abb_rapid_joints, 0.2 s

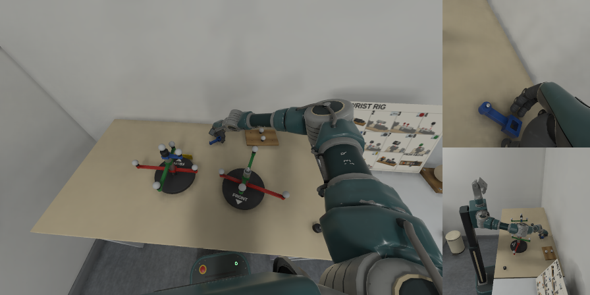R joints 83 29 -116 72 -114 27 -140, 670 -78 16, 0 0 -100, 91 42 0, 42, tips 15 18 124, 24 75 125, 6 76 126, -10 40 66, -21 39 59. Torso joints 797. Base. Head -8 52. Camera 129 -14 632, 61 -8 -79, -14 -99 0
MoveAbsJ [82.8,28.7,-115.8,72.2,-114.1,27.3,-140.0], vmax, fine, tool0;
g_MoveTo 41.8;
Set_thumb [15.0,18.4,124.4];
Set_index [23.5,74.8,125.1];
Set_middle [5.9,75.6,125.5];
Set_ring [-9.7,39.8,66.2];
Set_little [-21.4,39.0,59.4];
Set_torso [797.5];
Set_base [0.0,0.0,0.0];
Set_head [-8.0,52.0];

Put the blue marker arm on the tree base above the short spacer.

MoveAbsJ [82.9,28.7,-115.8,72.2,-114.2,27.3,-140.0], vmax, fine, tool0;
g_MoveTo 35.7;
Set_thumb [15.0,23.4,124.4];
Set_index [23.5,70.8,125.1];
Set_middle [6.0,70.6,125.5];
Set_little [-20.7,39.2,58.8];
Set_base [0.0,0.1,0.0];
Set_head [-7.9,52.0];
